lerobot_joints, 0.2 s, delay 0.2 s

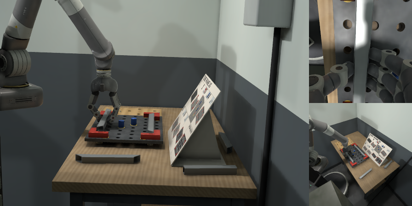R joints 69 17 26 131 -22 39 -5, 345 -280 55, 3 -1 -100, 78 -62 3, 19, tips 0 -22 175, 30 21 178, 0 21 178, -30 21 178. Torso joints 719. Base. Camera -561 -1752 483, 61 77 -21, 79 -62 4
{"j1.pos": 69.2, "j2.pos": 16.5, "j3.pos": 26.4, "j4.pos": 130.8, "j5.pos": -22.4, "j6.pos": 38.7, "j7.pos": -4.8, "grip.pos": 13, "thumb_x.pos": 0.0, "thumb_y.pos": -21.8, "thumb_z.pos": 174.9, "index_x.pos": 30.3, "index_y.pos": 20.8, "index_z.pos": 177.6, "middle_x.pos": 0.0, "middle_y.pos": 20.6, "middle_z.pos": 178.1, "ring_x.pos": -30.3, "ring_y.pos": 20.7, "ring_z.pos": 177.8, "t1.pos": 718.8, "forward.pos": 0.0, "left.pos": 0.0, "turn_left.pos": 0.0}

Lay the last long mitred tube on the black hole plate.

{"j1.pos": 68.4, "j2.pos": 17.7, "j3.pos": 25.5, "j4.pos": 131.5, "j5.pos": -23.1, "j6.pos": 36.5, "j7.pos": -3.2, "grip.pos": 3, "thumb_x.pos": 0.0, "thumb_y.pos": -2.8, "thumb_z.pos": 166.9, "index_x.pos": 30.3, "index_y.pos": 10.8, "index_z.pos": 173.9, "middle_x.pos": 0.0, "middle_y.pos": 7.6, "middle_z.pos": 173.1, "ring_x.pos": -30.3, "ring_y.pos": 9.2, "ring_z.pos": 173.7, "t1.pos": 718.9, "forward.pos": -0.2, "left.pos": 0.0, "turn_left.pos": 0.0}
